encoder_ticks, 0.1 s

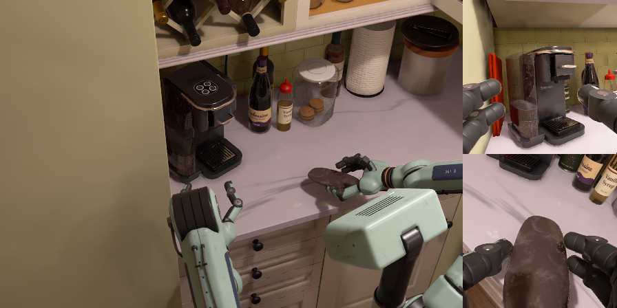R joints 75 27 57 123 77 10 -67, 629 -344 101, 75 39 -54, 55 -81 18, 60, tips 0 -43 176, 15 36 177, -15 43 178. L joints -23 47 -13 136 41 -125 124, 657 60 191, 94 -25 24, -26 -97 0, 88, tips 0 56 176, 15 -54 178, -15 -54 178. Torso joints 505. Camera -493 481 1493, 67 -28 -69, -39 -92 0
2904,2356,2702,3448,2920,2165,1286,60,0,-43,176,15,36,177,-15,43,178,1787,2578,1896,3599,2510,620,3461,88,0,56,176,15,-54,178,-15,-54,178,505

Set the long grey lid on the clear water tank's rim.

2888,2299,2739,3454,2981,2138,1312,44,0,-33,175,15,33,177,-15,31,177,1786,2578,1896,3599,2510,621,3460,88,0,57,176,15,-55,178,-15,-55,178,505
